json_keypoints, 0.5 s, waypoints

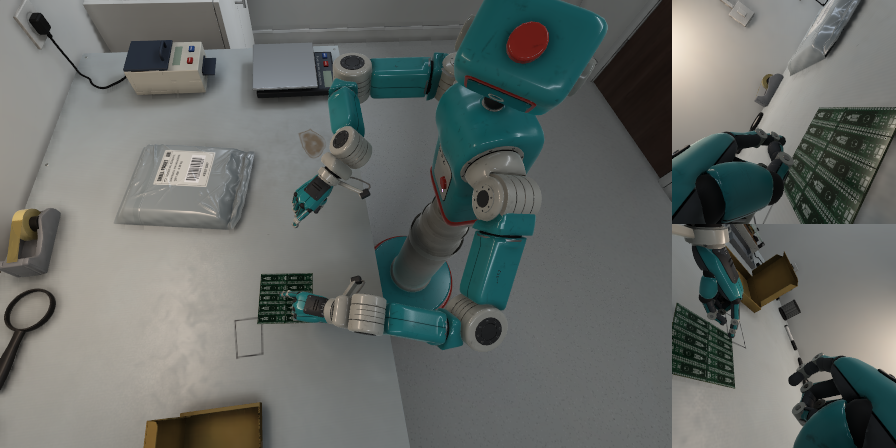R 400 102 111, 32 15 -94, 67 66 34, 34, tips 10 1 73, 10 61 74, 4 29 49, -6 27 44, -14 26 40. L 424 250 29, 33 -11 -94, -87 35 -35, 0, tips 22 -51 62, 19 -73 80, 4 -27 42, -7 -25 39, -15 -25 36. Camera 399 421 687, -9 -47 -88, -99 11 4
{"right": {"points": [361.8, 83.4, 223.3, 381.7, 83.9, 101.9, 418.2, 119.4, 120.1], "thumb": [10.2, 0.7, 73.4], "index": [10.2, 60.8, 73.8], "middle": [3.9, 28.5, 49.1], "ring": [-6.2, 26.8, 44.0], "little": [-14.1, 26.1, 39.5]}, "left": {"points": [384.2, 262.4, 141.2, 415.5, 253.2, 25.3, 432.9, 246.2, 32.3], "thumb": [21.7, -51.5, 62.1], "index": [18.9, -72.9, 80.3], "middle": [3.6, -26.6, 42.1], "ring": [-6.6, -25.1, 39.0], "little": [-14.7, -24.6, 35.7]}}

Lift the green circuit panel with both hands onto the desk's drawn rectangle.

{"right": {"points": [361.1, 82.7, 224.6, 380.6, 82.9, 103.1, 417.4, 118.8, 121.2], "thumb": [10.1, 0.3, 73.3], "index": [10.2, 61.0, 73.8], "middle": [4.6, 28.6, 48.8], "ring": [-6.2, 26.8, 44.1], "little": [-13.9, 26.1, 39.8]}, "left": {"points": [377.0, 252.3, 103.9, 408.4, 243.2, -12.0, 426.5, 238.3, -5.0], "thumb": [21.7, -51.4, 62.2], "middle": [3.6, -26.6, 42.0], "little": [-14.5, -24.6, 35.8]}}
